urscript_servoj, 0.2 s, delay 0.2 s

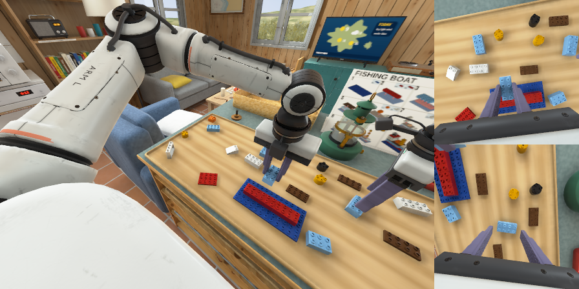R joints 109 26 -112 77 -69 81 -26, 545 -160 70, 0 1 -100, 95 -32 0, 78. L joints 116 24 -111 104 103 -74 71, 458 78 82, 14 0 -99, -5 -100 0, 30. Torso joints 275. Base. Camera 138 50 432, 61 45 -65, 59 -80 0
servoj([1.9077, 0.4550, -1.9625, 1.3361, -1.2124, 1.4143, -0.4544]) # right
rq_move(100) # right
servoj([2.0306, 0.4263, -1.9333, 1.8087, 1.8057, -1.2868, 1.2446]) # left
rq_move(194) # left
set_torso([0.275])
set_base([0.000, 0.000, 0.0000])

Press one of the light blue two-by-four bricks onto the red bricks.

servoj([1.9089, 0.4530, -1.9636, 1.3387, -1.2150, 1.4127, -0.4500]) # right
servoj([2.0586, 0.2895, -1.8997, 1.9041, 1.8280, -1.2537, 1.4849]) # left
rq_move(224) # left
set_base([0.000, 0.000, 0.0003])
